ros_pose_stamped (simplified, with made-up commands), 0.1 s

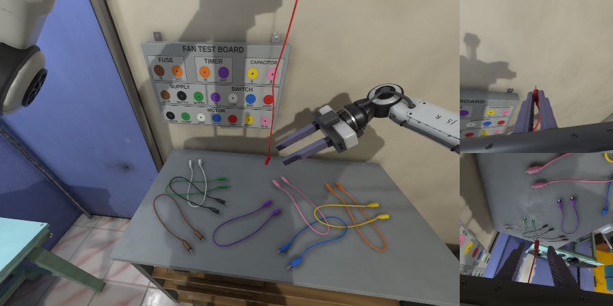R 532 -158 186, -2 79 -61, -99 -9 -8, 49. L 566 -108 596, 78 -55 -31, -34 -78 53, 11. Base. Head 0 40. Camera 155 0 504, 77 0 -64, 0 -100 0
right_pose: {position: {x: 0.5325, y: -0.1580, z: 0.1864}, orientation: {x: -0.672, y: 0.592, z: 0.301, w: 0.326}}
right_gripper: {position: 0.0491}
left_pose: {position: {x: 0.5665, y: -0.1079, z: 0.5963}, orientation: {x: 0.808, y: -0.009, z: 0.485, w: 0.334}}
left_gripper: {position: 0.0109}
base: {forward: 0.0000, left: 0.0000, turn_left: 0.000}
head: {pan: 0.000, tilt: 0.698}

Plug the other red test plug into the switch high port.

right_pose: {position: {x: 0.5304, y: -0.1443, z: 0.1818}, orientation: {x: -0.673, y: 0.592, z: 0.301, w: 0.326}}
left_pose: {position: {x: 0.5665, y: -0.1078, z: 0.5963}, orientation: {x: 0.808, y: -0.009, z: 0.485, w: 0.334}}
left_gripper: {position: 0.0000}
